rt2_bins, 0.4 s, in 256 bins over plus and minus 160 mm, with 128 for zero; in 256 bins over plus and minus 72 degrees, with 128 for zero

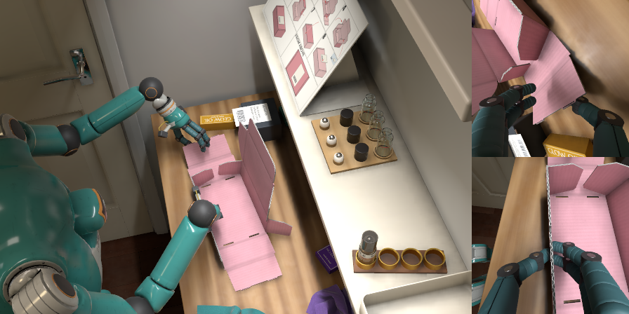R 446 39 45, 15 49 -86, 99 -9 12, 0, tips 0 -6 143, 12 8 146, -12 7 145. L 521 282 62, 35 -49 -80, -45 66 -60, 45, tips 0 32 145, 12 -30 146, -12 -30 147. Base. Camera 208 -948 1595, 21 58 -79, 91 -40 -6

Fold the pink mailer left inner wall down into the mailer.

0 128 128 128 128 128 128 255 128 128 128 128 128 128 128 128 128 128 124 131 128 128 128 165 128 128 128 128 128 128 128 128 128 128 128 128
